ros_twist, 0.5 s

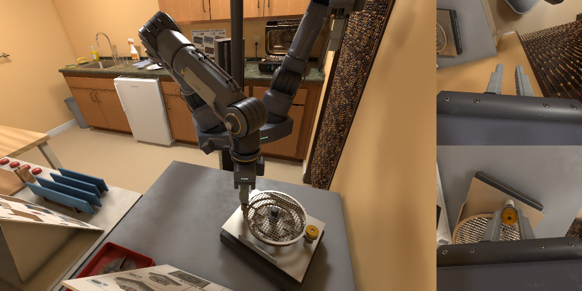R 536 -159 134, 0 0 -100, -94 33 0, 26. L 362 160 442, 0 0 -100, -61 79 0, 20. Base. Camera 884 -286 539, -82 15 -56, 23 97 -6

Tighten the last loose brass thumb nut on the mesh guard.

right_twist: {linear: {x: 0.000, y: 0.000, z: 0.000}, angular: {x: 0.00, y: -0.01, z: -2.09}}
right_gripper: {position: 0.000}
left_twist: {linear: {x: 0.000, y: 0.000, z: 0.000}, angular: {x: 0.00, y: 0.00, z: 0.00}}
left_gripper: {position: 0.020}
cmd_vel: {linear: {x: 0.000, y: 0.000}, angular: {z: 0.000}}
